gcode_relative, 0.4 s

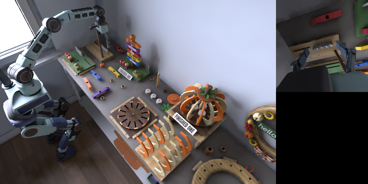R 688 92 107, 0 1 -100, -1 -100 -1, 110. Base. Camera 90 -1091 1053, 39 49 -78, 77 -64 -1

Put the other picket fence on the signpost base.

G91 G1 X-10.7 Y0.0 Z-23.3
